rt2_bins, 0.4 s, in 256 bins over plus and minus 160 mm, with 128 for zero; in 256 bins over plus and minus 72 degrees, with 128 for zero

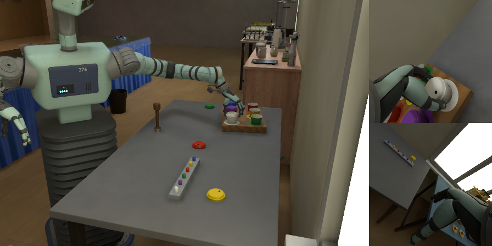R 511 -237 214, 0 0 -100, 82 57 0, 81, tips 13 -10 103, 18 89 104, 3 90 105. L 287 669 75, 0 0 -100, -72 -69 0, 55, tips 14 -6 105, 20 -74 105, 4 -73 105. Base. Camera 1475 -204 575, -83 43 -35, 46 89 0

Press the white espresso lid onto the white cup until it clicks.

0 128 128 128 128 128 128 0 128 128 128 128 128 128 128 128 128 128 128 128 128 128 128 8 127 139 127 128 118 128 129 118 128 128 128 128
